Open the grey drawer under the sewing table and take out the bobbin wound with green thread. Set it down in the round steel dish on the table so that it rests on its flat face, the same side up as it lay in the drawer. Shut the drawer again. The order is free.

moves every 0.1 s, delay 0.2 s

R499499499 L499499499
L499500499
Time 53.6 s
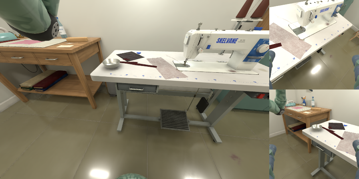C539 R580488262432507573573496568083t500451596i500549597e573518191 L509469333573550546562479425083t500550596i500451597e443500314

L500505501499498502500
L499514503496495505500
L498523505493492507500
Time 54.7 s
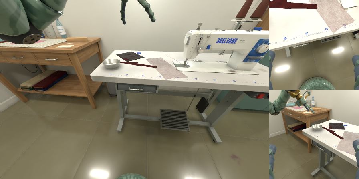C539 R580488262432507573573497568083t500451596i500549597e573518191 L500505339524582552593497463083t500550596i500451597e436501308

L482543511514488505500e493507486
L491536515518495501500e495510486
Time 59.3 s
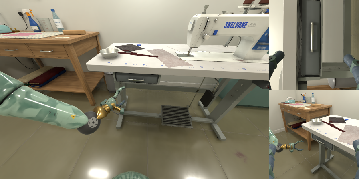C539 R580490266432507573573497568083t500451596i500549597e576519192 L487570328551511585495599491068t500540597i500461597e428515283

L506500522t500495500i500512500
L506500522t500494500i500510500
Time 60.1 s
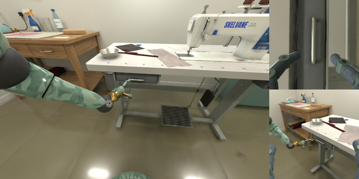C540 R580490266432507573573497568083t500451596i500549597e576519191 L493571349551510585495599491034t500524597i500480597e436519292

L511501521t500498500i500500499
L512501520i500497501
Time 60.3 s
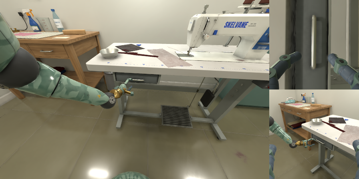C540 R580490266432507573573497568083t500451596i500549597e576519191 L495572355551511585495599491029t500521596i500481597e439520294

L510501517t500503501
L507501512i500496501
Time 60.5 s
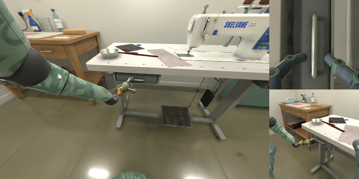C540 R580490266432507573573497568083t500451596i500549597e576519191 L498572360551511585495599491017t500517595i500488595e442521297

L504500506
hold
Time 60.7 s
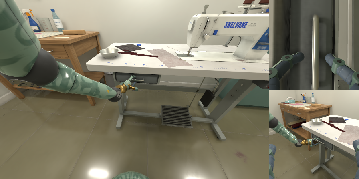C540 R580490266432507573573497568083t500451596i500549597e576519191 L500572364551511585495599491025t500518596i500483597e446522298

hold
hold
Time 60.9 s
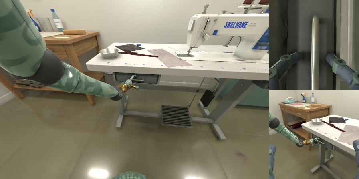C540 R580490266432507573573497568083t500451596i500549597e576519191 L501573366551511585495599491027t500519596i500482597e447522299

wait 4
L499499499t500495500i500505500
hold
Lt500495500
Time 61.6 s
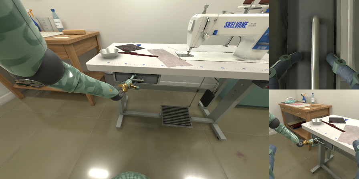C540 R580490266432507573573497568083t500451596i500549597e576519191 L501573366551511585495599491027t500519596i500481597e447522299

Lt500495500i500505500
Lt500495500i500505500
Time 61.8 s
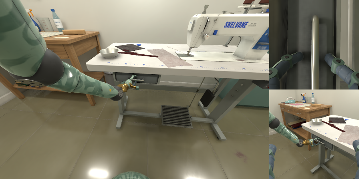C540 R580490266432507573573497568083t500451596i500549597e576519191 L501573366551511585495599491024t500517596i500483597e447522299

Lt500495500i500505500
Lt500495500i500505500
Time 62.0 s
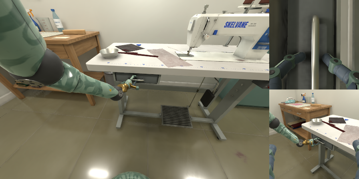C540 R580490266432507573573497568083t500450596i500549597e576519191 L501573366551511585495599491017t500514596i500486597e447522299

Lt500495500i500505500
Lt500495500i500505500
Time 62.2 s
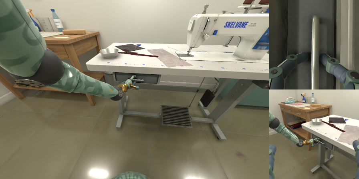C540 R580490266432507573573497568083t500451596i500549597e576519191 L501573366551511585495599491010t500511596i500489597e447522299

Lt500495500i500505500
Lt500500499i500505500
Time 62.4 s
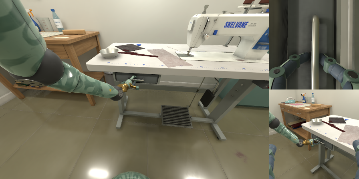C540 R580490266432507573573497568083t500451596i500549597e576519191 L501573366551511585495599491007t500508596i500491597e447522299

Lt500495497i500506497
L500498498t500485491i500519487
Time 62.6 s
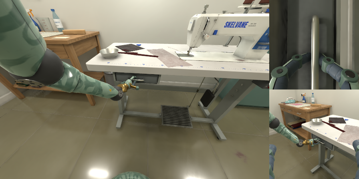C540 R580490266432507573573497568083t500451596i500549597e576519191 L501573366551511585495599491001t500506597i500494597e447522299

L499498493t500481488i500523481
L498499485t500483490i500519486
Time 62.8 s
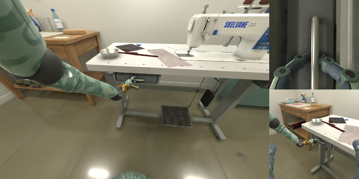C540 R580490266432507573573497568083t500451596i500549597e576519191 L501573366551511585495599491000t500506596i500496597e447522299

L496499472501501500500t500482488i500521484
L495499460t500479485i500524479
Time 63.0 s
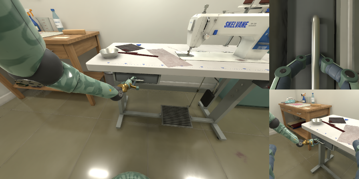C540 R580490266432507573573497568083t500451596i500549597e576519191 L501573365551511585495599491000t500504596i500499595e446522299

L494499452500500500500t500477482i500527474
L494499448t500475479i500529469
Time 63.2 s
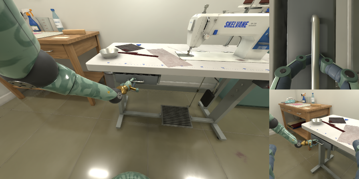C540 R580490266432507573573497568083t500451596i500549597e576519191 L500573360552510585495599491000t500504596i500499595e444522296

L493499446t500473476i500531465
L493499446
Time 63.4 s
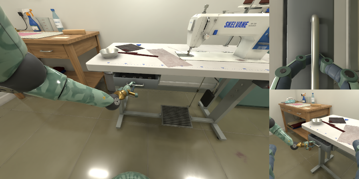C540 R580490266432507573573497568083t500451596i500549597e576519191 L499573350552510585495599491000t500504596i500499595e440522292

L494499450
L494499455
